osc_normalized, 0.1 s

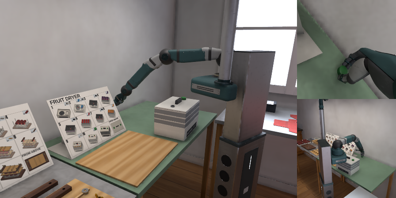R 648 431 18, 3 1 -100, 81 58 3, 29, tips 15 23 125, 24 67 126, 6 66 126. Base. Camera -682 1069 548, 78 -57 -26, -58 -81 2

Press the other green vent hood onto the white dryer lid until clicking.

[0.000, 0.000, 0.000, 0.000, 0.000, 0.000, 0.73, 0.006, 0.030, -0.005, -0.006, -0.013, 0.001, 0.000, -0.014, -0.005, 0.000, 0.000, 0.000]
